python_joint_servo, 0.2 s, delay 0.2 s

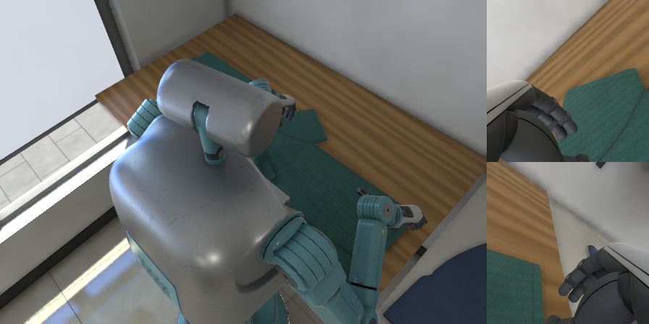R joints 12 27 -19 121 -10 -91 56, 465 -301 854, 12 -7 -99, 83 -55 14, 29, tips 16 28 123, 21 69 124, 4 73 125. L joints 34 34 -34 111 20 -84 41, 518 217 879, 0 0 -100, -100 -4 0, 29, tips 16 -27 123, 21 -70 125, 4 -74 125. Torso joints 312. Base. Camera -182 -389 1888, 38 46 -80, 72 -69 -6
right.servo_j([0.213, 0.468, -0.327, 2.113, -0.172, -1.588, 0.978])
right.gripper.move(0.029)
right.move_thumb(0.016, 0.028, 0.123)
right.move_index(0.021, 0.069, 0.124)
right.move_middle(0.004, 0.073, 0.125)
left.servo_j([0.594, 0.586, -0.585, 1.942, 0.356, -1.468, 0.719])
left.gripper.move(0.029)
left.move_thumb(0.016, -0.027, 0.123)
left.move_index(0.021, -0.070, 0.125)
left.move_middle(0.004, -0.074, 0.125)
torso.move(0.312)
base.move(0.000, 0.000, 0.000)

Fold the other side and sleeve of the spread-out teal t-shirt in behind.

right.servo_j([0.364, 0.363, -0.347, 1.965, -0.189, -1.683, 0.983])
right.gripper.move(0.037)
right.move_thumb(0.015, 0.021, 0.125)
right.move_index(0.021, 0.073, 0.125)
right.move_middle(0.004, 0.074, 0.126)
left.servo_j([0.741, 0.448, -0.618, 1.633, 0.297, -1.394, 0.692])
left.gripper.move(0.038)
left.move_thumb(0.016, -0.020, 0.124)
left.move_index(0.021, -0.074, 0.126)
left.move_middle(0.004, -0.073, 0.126)
